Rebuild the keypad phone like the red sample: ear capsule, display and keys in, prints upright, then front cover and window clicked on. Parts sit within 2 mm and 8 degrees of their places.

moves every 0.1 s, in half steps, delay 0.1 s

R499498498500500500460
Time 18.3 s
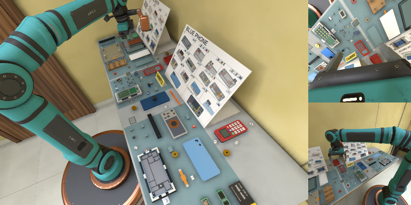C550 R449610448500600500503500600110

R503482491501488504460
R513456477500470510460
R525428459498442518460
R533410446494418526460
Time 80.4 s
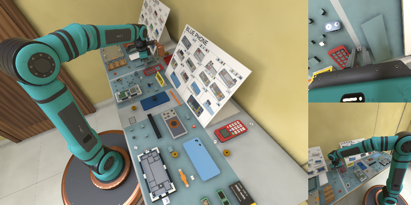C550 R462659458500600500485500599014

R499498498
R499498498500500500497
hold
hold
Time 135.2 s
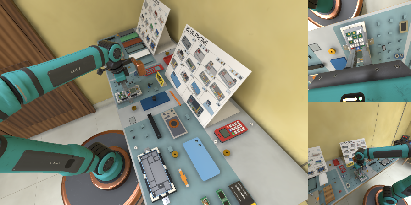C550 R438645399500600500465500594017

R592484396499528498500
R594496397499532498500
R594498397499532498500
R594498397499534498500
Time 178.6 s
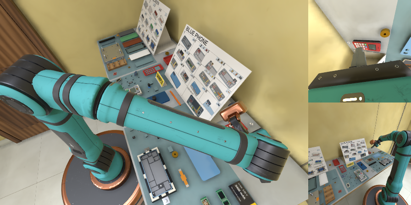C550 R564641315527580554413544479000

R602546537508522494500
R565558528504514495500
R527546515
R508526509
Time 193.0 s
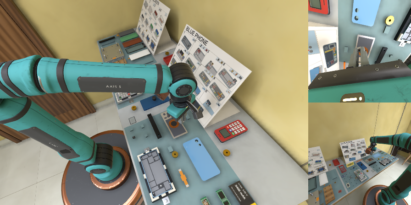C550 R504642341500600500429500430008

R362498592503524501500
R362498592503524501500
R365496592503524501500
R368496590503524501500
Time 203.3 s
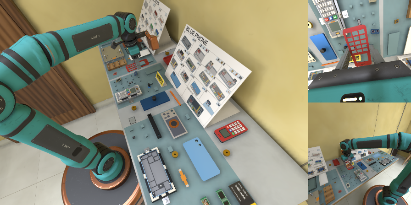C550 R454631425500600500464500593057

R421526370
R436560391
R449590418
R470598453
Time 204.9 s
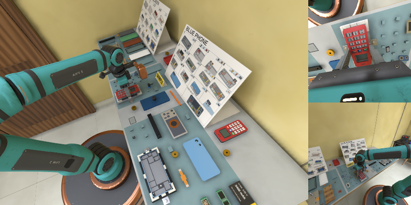C550 R438651399500600500464500593057

R498498501
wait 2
R499502498
R499504498
R497506499
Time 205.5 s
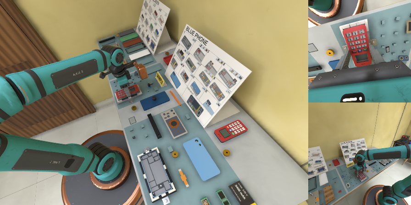C550 R438652399500600500464500593057

R498506501
R498506501
hold
hold
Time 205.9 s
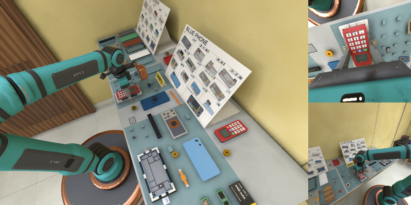C550 R438653399500600500464500593057

hold
hold
R497500499500500500510
R497498499500500500506
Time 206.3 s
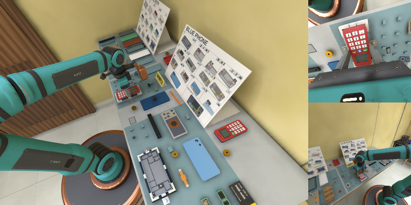C550 R438653400500600500464500593061

hold
hold
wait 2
R500490500
R500482500
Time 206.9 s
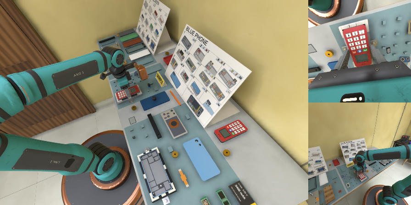C550 R438653399500600500464500593063

R500482500
R497488499500500500486
R497496499
R497500499
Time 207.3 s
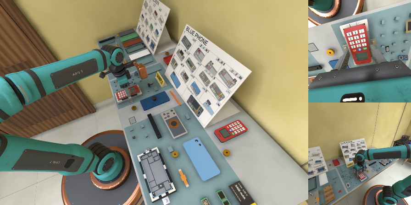C550 R439651399500600500464500593063

R498504501
R498508501
R498508501
R497508499
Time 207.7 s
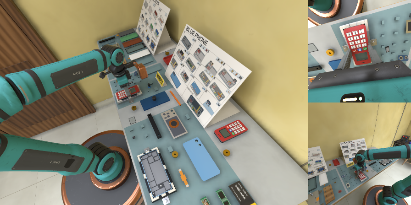C550 R438652400500600500464500593049

hold
R497502499
hold
hold
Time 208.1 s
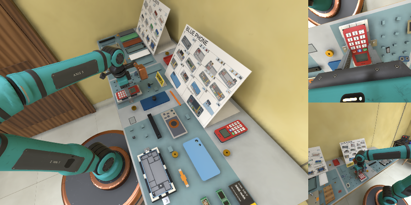C550 R438653400500600500464500593049

R498504501
R498508501
R500512500
R500514500
R500518500
R498520501
R498520501
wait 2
R499494498
R499466491
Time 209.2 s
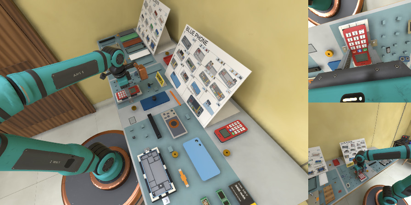C550 R438653400500600500464500593049

R505440461
R513426423502500499497
R520444387502500499497
R523468370
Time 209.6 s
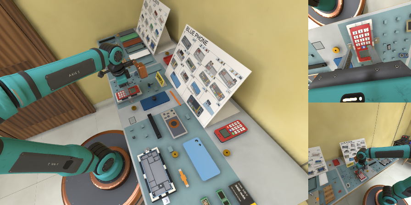C550 R440645394500600500463500593049

R524490368
R522502373
R522524383
R520548394
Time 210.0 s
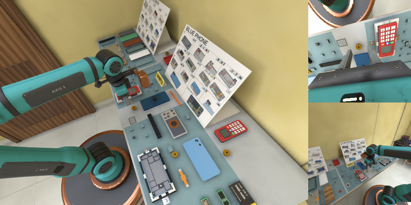C550 R444642371500600502463498593046

R515564422
R508566456
R503550483
hold
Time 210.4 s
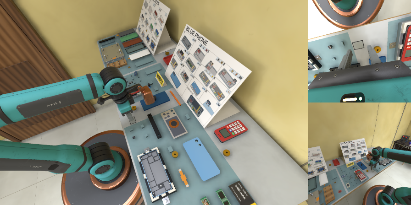C550 R447651357500600501464499593046

R500508500
hold
hold
hold
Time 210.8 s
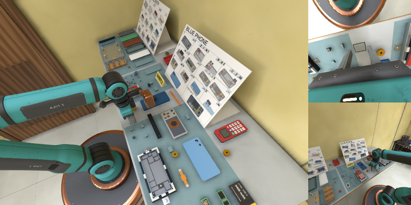C550 R447655356500600500463500593046

hold
hold
R501500502
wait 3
R498512501
R499524503
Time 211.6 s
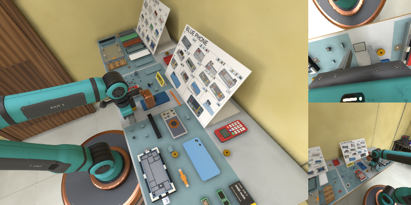C550 R447655356500600501463500593046

R501530502
R501524502
R500514500
R498506501
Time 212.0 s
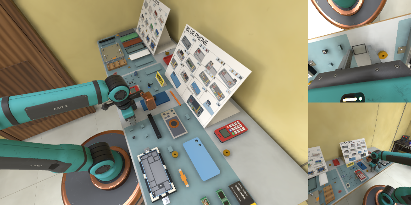C550 R447660357500600500463500593046

hold
R498500501500498500497
hold
hold
R500500500500500500497
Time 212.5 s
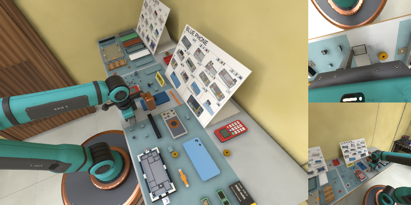C550 R447660357500600500463500593043

hold
R500500500500502500497
hold
R500500500500500500497
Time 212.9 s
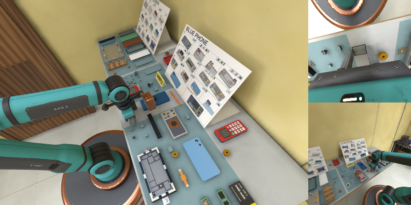C550 R447660357500600500463500593038

hold
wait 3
R500472500
R499442506
R498410526
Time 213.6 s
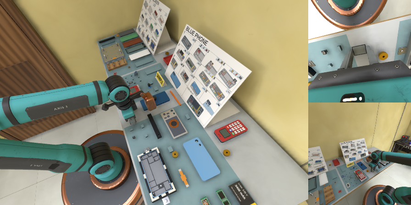C550 R447659356500600500463500593038

R497402553
R498422586
R496452612
R496480633
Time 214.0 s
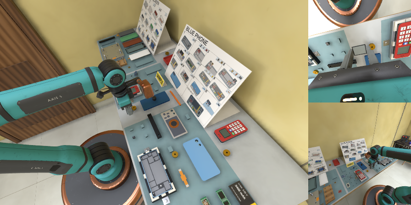C550 R447644364501600500463500593038

R494496644
R495514646
R494532637
R494548605
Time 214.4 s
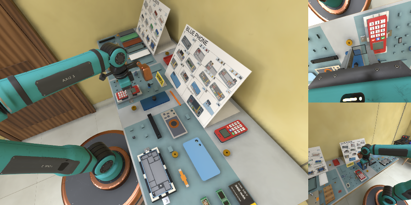C550 R446643391501600499463501593038

R496554565
R496542529
R498524511
hold
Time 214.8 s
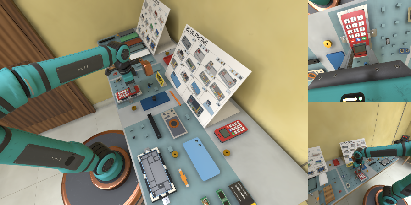C550 R445651402500600500463500593038

hold
hold
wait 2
R496498498
hold
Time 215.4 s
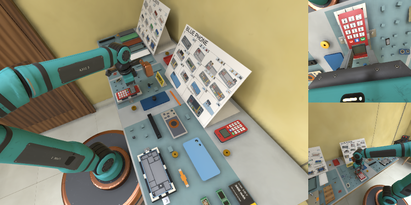C550 R446652402500600500463500593038

hold
hold
R499502498
R499504498500502500500
R497506499
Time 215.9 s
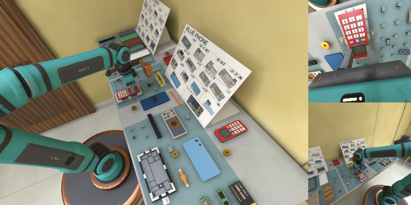C550 R445652402500600500463500593038

R498504501
R498504501
hold
hold
